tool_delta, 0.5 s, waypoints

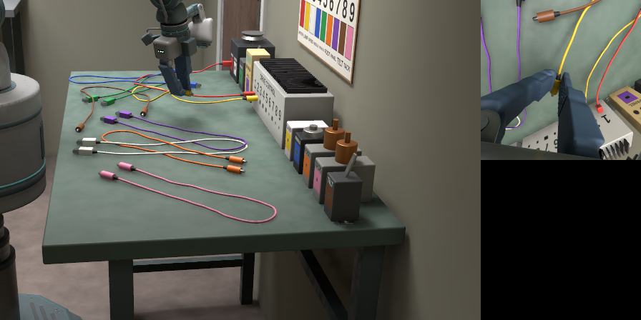R -119 448 1607, 12 97 19, 52 -23 83, 11. Base. Camera 520, 1 36 93, 100 -4 0

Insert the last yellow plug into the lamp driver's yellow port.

R315419472512510444490 B500500500
